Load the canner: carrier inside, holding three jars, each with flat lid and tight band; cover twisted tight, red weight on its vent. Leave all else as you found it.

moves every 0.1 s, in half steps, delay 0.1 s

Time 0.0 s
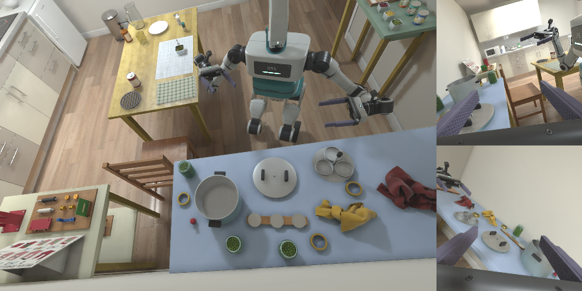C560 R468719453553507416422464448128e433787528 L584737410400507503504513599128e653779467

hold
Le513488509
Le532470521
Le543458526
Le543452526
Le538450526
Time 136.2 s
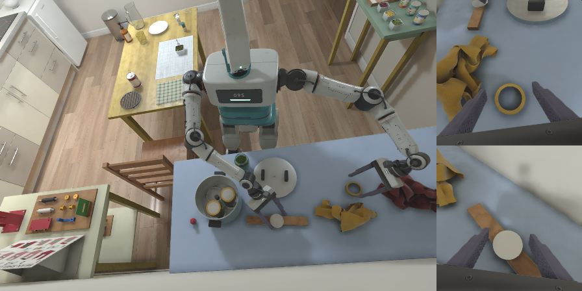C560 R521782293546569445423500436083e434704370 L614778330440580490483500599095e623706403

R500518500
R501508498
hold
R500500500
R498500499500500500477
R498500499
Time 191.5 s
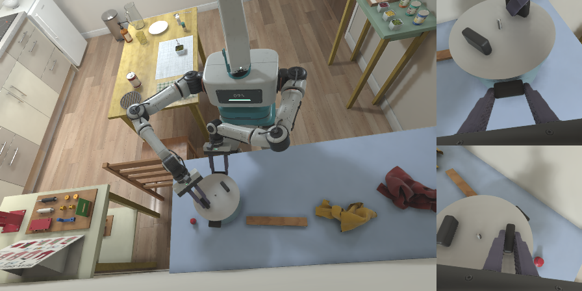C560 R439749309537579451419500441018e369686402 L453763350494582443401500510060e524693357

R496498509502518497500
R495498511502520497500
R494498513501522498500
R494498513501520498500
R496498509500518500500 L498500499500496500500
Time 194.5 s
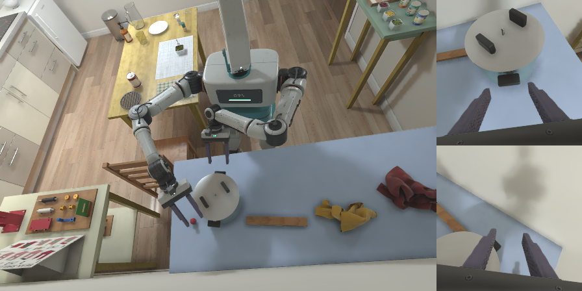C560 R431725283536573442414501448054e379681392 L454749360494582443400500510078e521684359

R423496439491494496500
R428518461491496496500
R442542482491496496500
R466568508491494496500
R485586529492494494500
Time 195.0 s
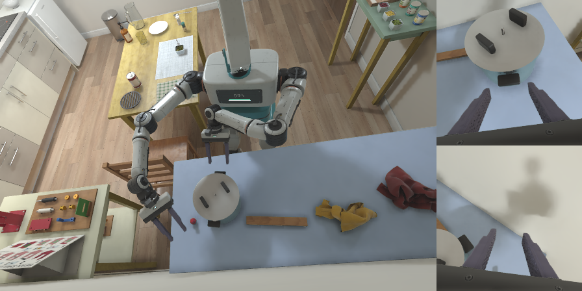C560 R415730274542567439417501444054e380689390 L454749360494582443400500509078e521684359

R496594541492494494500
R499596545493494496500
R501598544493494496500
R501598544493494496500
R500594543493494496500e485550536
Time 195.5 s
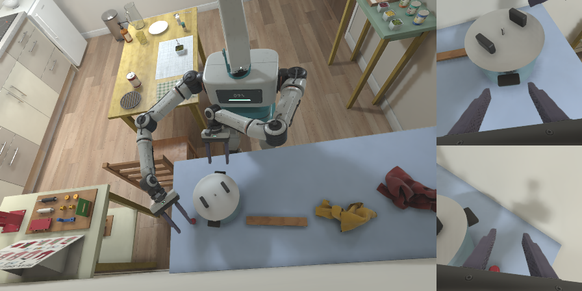C560 R414759287549560437421500439054e370707403 L454749360494582443400500509078e521684359

R499586540494494494500e492548530
R500568532496496495500
R499546519497498498500
R502520508498498499500
hold
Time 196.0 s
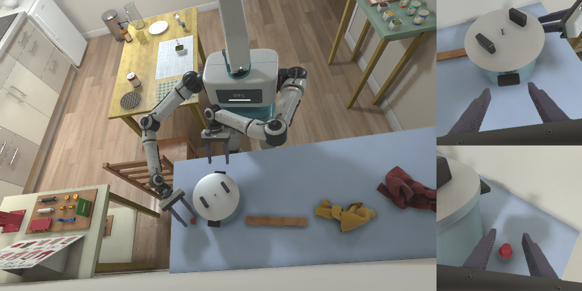C560 R414775294553556436423500436054e369716408 L454749360494582443400500509078e521684359

hold
hold
R500506500
R500512500
R502520501
R500524500
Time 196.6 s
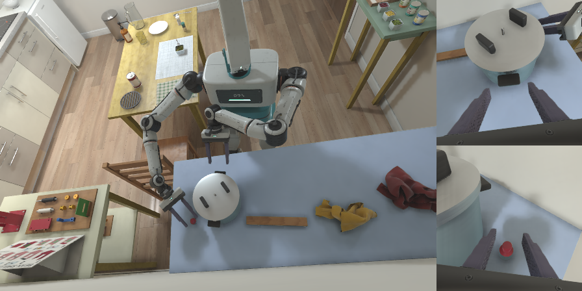C560 R415777294553556437423500436054e369718408 L454749360494582443400500509078e521684359

R500530500
R499532502
R499532502
R500528500
R500520500
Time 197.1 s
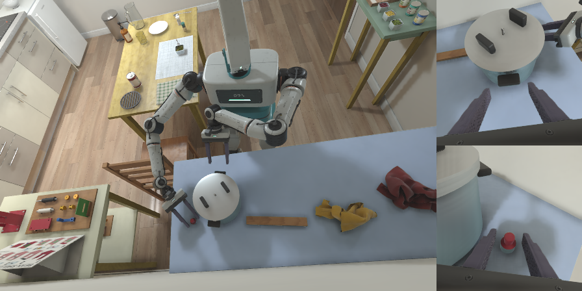C560 R415785294553556437423500436054e371722408 L454749360494582443400500509078e521684359

R502514501
R500506500
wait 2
R500500500500500500460
R500500500500500500460
R500500500500500500460
hold
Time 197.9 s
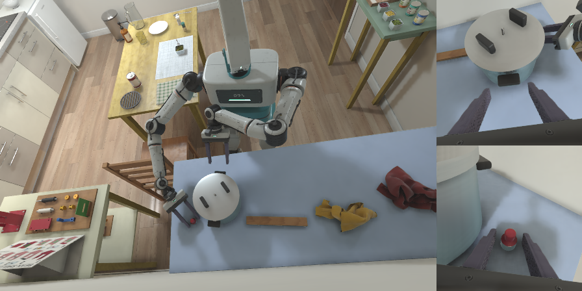C560 R415787294553556437423500436054e373724407 L454749360494582443400500509078e521684359

hold
R500500500500500500467
hold
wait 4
R500490500
R500476500
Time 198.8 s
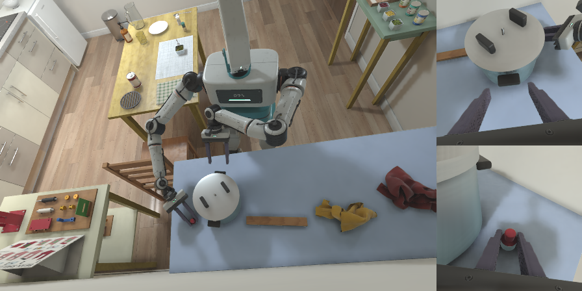C560 R415787294553556437423500436031e373724407 L454749360494582443400500509078e521684359

R500450500500498500500
R502428501
R500410500500496500500
R502400501500494500500
R502394501500494500500
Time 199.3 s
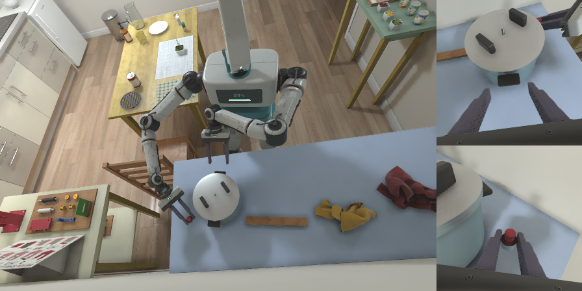C560 R415767294555557438425500434031e367713409 L454749360494582443400500509078e521684359

R502394501500494500500e486448503
R502396501500494500500e490452500
R503396502498494499500e493458500
R510406507498494499500
R522418515500494500500
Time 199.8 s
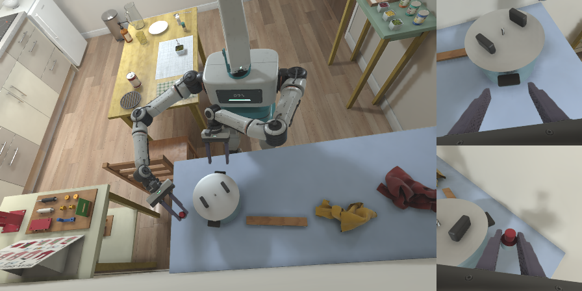C560 R416739295558556441428500430031e364700409 L454749360494582443400500509078e521684359

R546446529
R569470541501496498500
R582490550501494498500
R587496554500492500500
R590500556500494500500
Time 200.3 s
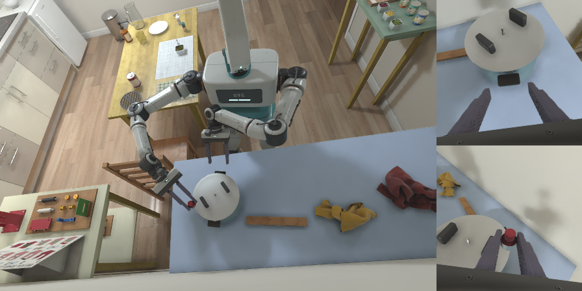C560 R432731305560557444431500427031e363696412 L454749360494582443400500509078e521684359

R588502555501494498500
R574516548501494498500
R556528535498494499500e501496496
R532534521e502502497 Le500502500
R513528509500498500500
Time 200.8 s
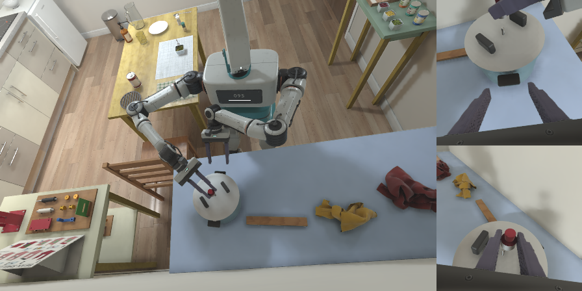C560 R451735317563556446435500424031e362695413 L454749360494582443400500509078e521684359

R503518502
R500508500
hold
hold
R500504500
R497510501
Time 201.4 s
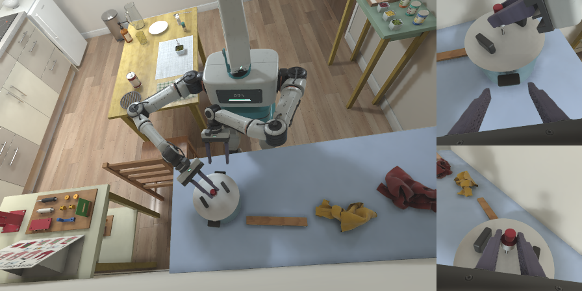C560 R452739318563557447435500424031e363696412 L454749360494582443400500509078e521684359

R497518501
R497520501
R499520502
R499520502
R500520500
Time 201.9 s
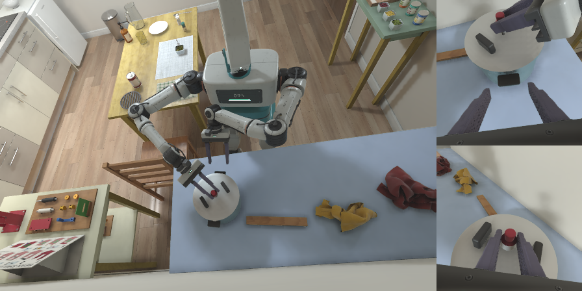C560 R452744318563557447435500424031e363698412 L454749360494582443400500509078e521684359

R500518500
R500512500
R500508500
hold
hold
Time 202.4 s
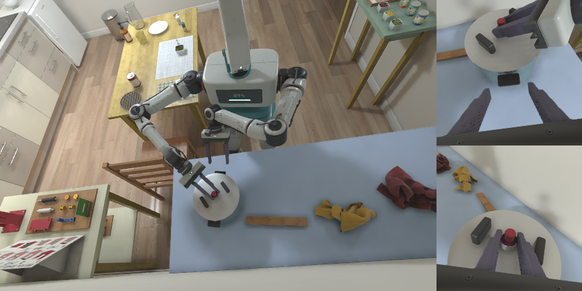C560 R451747318563556447435500424031e363699412 L454749360494582443400500509078e521684359

R500502500501500498515
hold
hold
hold
hold
R500500500
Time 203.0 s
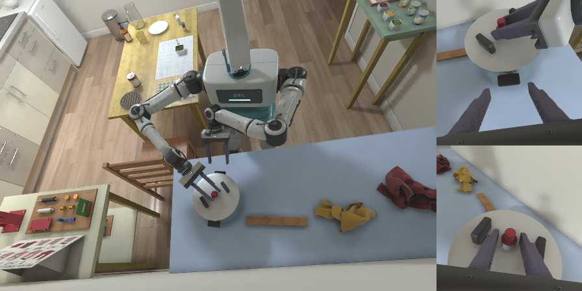C560 R451747318563556447435501424046e363700412 L454749360494582443400500509078e521684359

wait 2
R500490500
R500478500
R499460502
R495448504
R484438513
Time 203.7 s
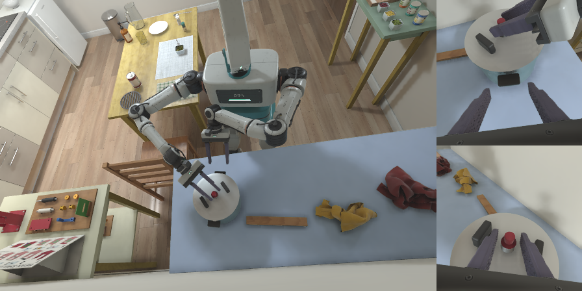C560 R451741318563556447435501424046e362697413 L454749360494582443400500509078e521684359

R474434524
R463432530
R458438534
R465454530500498500500
R478470519
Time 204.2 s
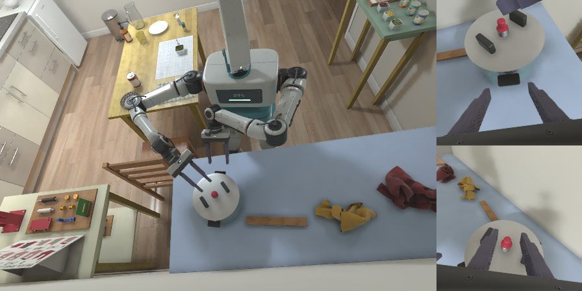C560 R442724325563556447435501424046e358693424 L454749360494582443400500509078e521684359

R492486509
R498496503
hold
hold
hold
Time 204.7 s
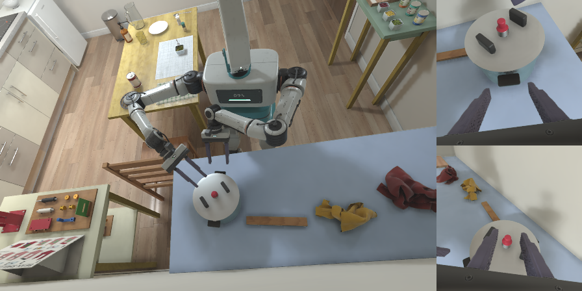C560 R440721327564556447436501423046e357692426 L454749360494582443400500509078e521684359

hold
hold
hold
hold
hold
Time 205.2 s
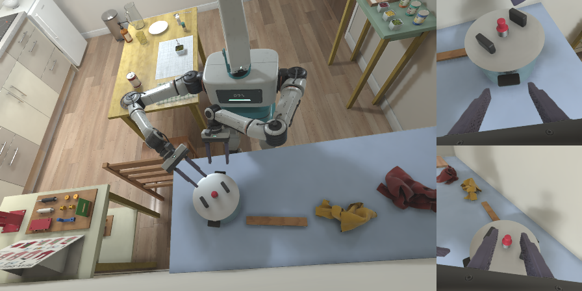C560 R440721327564556447436501423046e357692426 L454749360494582443400500509078e521684359

done
